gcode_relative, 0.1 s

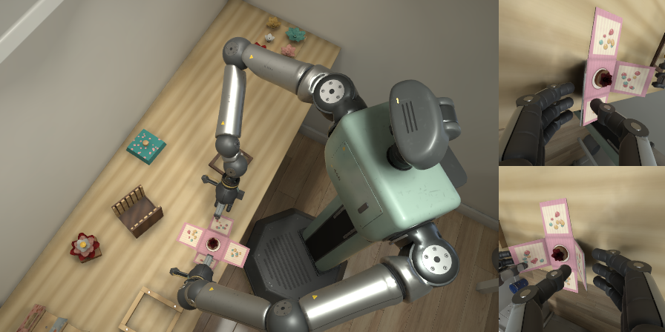R 399 -182 93, 26 27 -93, -64 -67 -38, 30, tips 0 -25 145, 23 23 146, 0 23 147, -23 23 146. L 508 -21 62, -37 -39 -84, -57 -62 54, 23, tips 0 21 145, 23 -20 147, 0 -20 146, -23 -20 147. Base. Camera 628 201 1494, -25 -33 -91, -92 38 12

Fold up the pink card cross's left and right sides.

T1 G91 G1 X0.0 Y0.0 Z0.0 A0.0 B0.0 C0.0 S30.6
T2 G91 G1 X0.0 Y0.0 Z0.0 A0.0 B0.0 C0.0 S15.0
T2 M100 (thumb) 0.0 -1.5 0.0
T2 M100 (index) 0.0 1.6 0.0
T2 M100 (middle) 0.0 1.5 0.0
T2 M100 (ring) 0.0 1.5 0.0
